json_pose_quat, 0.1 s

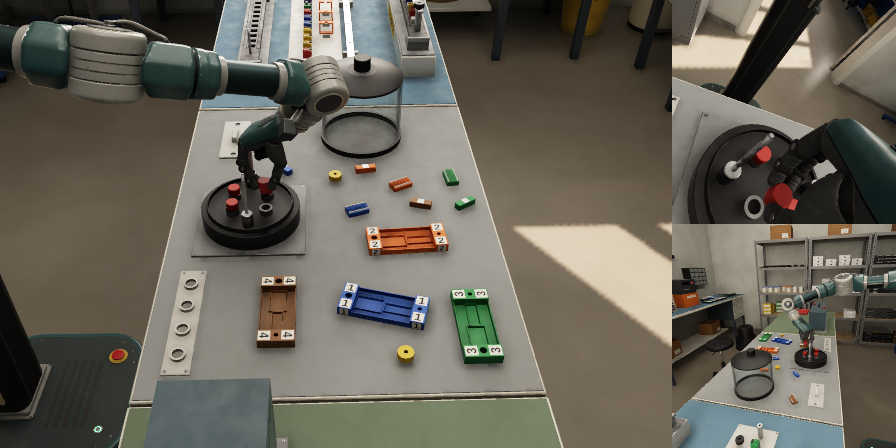R 574 -101 107, -1 -3 -100, -94 33 0, 14, tips 15 32 124, 24 59 125, 6 62 125, -10 42 56, -22 42 51. Base. Camera 690 -1077 832, 1 76 -65, 100 -1 0
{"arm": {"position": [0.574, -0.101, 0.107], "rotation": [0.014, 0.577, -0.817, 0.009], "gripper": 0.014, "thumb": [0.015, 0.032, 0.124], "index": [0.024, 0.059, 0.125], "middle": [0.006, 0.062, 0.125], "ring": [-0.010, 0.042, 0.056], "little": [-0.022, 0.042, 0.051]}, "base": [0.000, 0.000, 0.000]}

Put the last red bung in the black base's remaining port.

{"arm": {"position": [0.574, -0.101, 0.092], "rotation": [0.011, 0.578, -0.816, 0.010], "gripper": 0.000, "thumb": [0.016, 0.050, 0.118], "index": [0.022, 0.050, 0.122], "middle": [0.006, 0.052, 0.121], "ring": [-0.011, 0.043, 0.056], "little": [-0.021, 0.041, 0.051]}}
